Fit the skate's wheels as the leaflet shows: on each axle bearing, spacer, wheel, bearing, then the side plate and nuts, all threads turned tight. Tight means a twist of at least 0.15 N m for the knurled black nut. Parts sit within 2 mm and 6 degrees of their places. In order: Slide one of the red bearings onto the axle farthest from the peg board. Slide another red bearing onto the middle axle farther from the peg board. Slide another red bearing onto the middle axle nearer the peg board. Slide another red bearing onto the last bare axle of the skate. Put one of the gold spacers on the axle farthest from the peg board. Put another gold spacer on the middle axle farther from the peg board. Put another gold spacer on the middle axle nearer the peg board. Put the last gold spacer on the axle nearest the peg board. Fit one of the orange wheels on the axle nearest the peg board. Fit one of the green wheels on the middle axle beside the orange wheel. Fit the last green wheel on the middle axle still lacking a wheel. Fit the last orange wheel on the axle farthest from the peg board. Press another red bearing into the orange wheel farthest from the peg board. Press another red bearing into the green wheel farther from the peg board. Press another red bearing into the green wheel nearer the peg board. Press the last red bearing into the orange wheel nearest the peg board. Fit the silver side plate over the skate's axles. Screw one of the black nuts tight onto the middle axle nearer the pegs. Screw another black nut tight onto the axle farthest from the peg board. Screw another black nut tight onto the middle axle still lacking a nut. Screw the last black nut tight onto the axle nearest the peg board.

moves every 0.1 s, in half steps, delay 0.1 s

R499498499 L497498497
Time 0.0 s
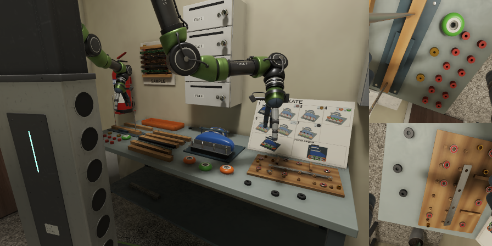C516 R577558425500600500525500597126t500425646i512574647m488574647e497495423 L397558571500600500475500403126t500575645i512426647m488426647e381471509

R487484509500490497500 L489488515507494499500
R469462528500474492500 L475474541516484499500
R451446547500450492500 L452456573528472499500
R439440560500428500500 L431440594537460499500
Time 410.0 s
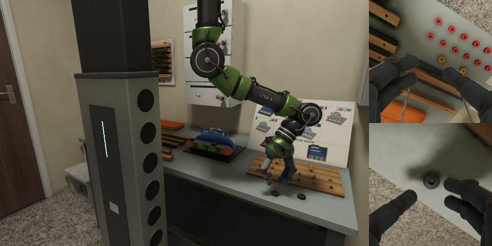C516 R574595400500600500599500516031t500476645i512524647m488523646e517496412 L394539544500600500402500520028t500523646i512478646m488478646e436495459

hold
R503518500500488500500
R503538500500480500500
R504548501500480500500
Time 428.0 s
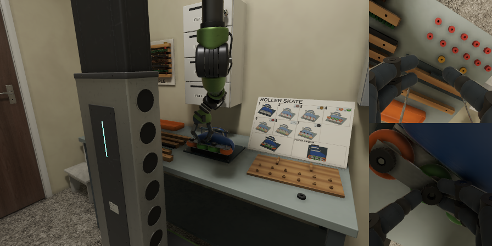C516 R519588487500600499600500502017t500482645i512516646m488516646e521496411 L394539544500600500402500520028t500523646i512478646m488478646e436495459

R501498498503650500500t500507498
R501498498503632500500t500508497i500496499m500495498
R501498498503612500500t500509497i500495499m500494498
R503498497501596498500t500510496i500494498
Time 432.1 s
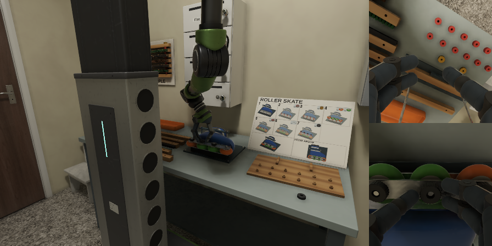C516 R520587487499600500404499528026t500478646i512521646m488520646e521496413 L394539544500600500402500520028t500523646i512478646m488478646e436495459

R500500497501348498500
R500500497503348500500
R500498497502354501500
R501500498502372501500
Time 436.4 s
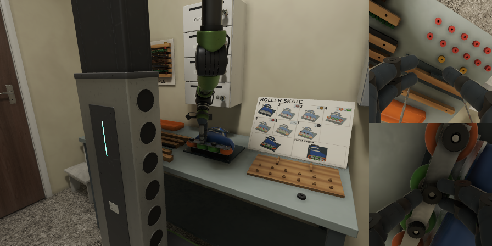C516 R520588487500600500529500596016t500483645i512516646m488516646e522496425 L394539544500600500402500520028t500523646i512478646m488478646e436495459

R497498500500654500500
R499498502500652500500
R500498500500652500500
R500498500500652500500
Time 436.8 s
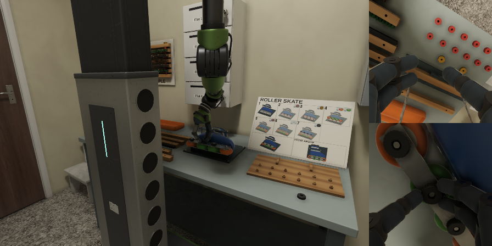C516 R519588487500600500596500526016t500483645i512516646m488516646e521496413 L394539544500600500402500520028t500523646i512478646m488478646e436495459

R500498500500652500500
R501498498500652500500
R501498498503644500500
R501498498503624500500
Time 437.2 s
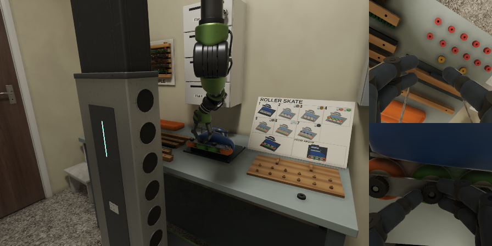C516 R519588487500600498587499451016t500483645i512516646m488516646e519496402 L394539544500600500402500520028t500523646i512478646m488478646e436495459

R503498497501604498500
R503498497501588498500
R501498498501560498500
hold
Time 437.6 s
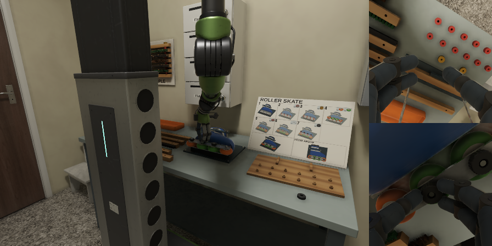C516 R520588487499600499531499405016t500483646i512516646m488515646e520495393 L394539544500600500402500520028t500523646i512478646m488478646e436495459

hold
hold
hold
Rt500508497i500495498m500494498
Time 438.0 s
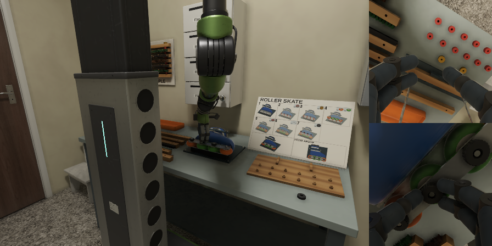C516 R520588487499600500524500403016t500483646i512516646m488516646e520494393 L394539544500600500402500520028t500523646i512478646m488478646e436495459

Rt500503499i500498499m500498499
Rt500499500i500501500m500501500
Rt500498500i500502500m500502500
Rt500497500i500503500m500503500
Rt500497500i500503500m500503500
R500500497
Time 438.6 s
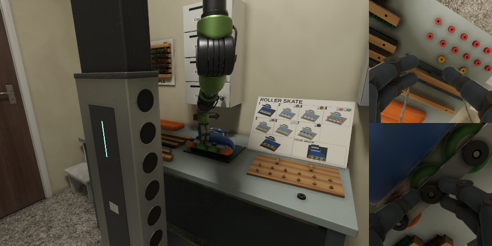C516 R520588487500600500524500403021t500480646i512518646m488518646e520494393 L394539544500600500402500520028t500523646i512478646m488478646e436495459

hold
R500500497500496500500
R500498497500472500500m500501500
R500498497500444500500
R498494499502422501500
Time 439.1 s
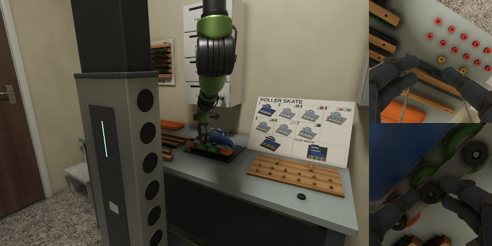C516 R520588487500600499528499404025t500478646i512520647m488520647e520494393 L394539544500600500402500520028t500523646i512478646m488478646e436495459

R497496500502400501500
R499496502502376501500
R499498502502358501500
R500498503502350501500
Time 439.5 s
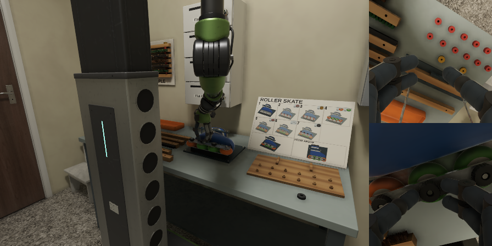C516 R519587487500600499573499432025t500478646i512520647m488521647e518495398 L394539544500600500402500520028t500523646i512478646m488478646e436495459

R500498500502348501500
R501498498500348500500
R501498496500346500500
R501498496498346499500
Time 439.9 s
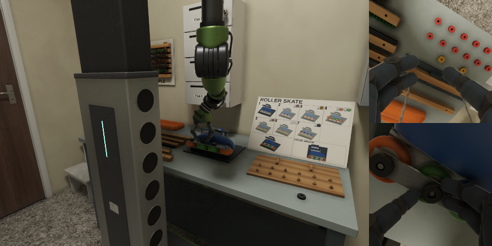C516 R519587487500600501599500514025t500478646i512520647m488521647e521496411 L394539544500600500402500520028t500523646i512478646m488478646e436495459

R501500496498346499500
R501500498498348499500
R501500498498348499500
R501498498498348499500
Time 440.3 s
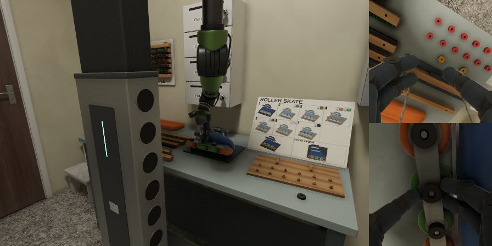C516 R520587487499600501541499591025t500478646i512520647m488521647e522496424 L394539544500600500402500520028t500523646i512478646m488478646e436495459

R500498497498348499500
R500498497498348499500
R500498497500348500500
R501498498500348500500
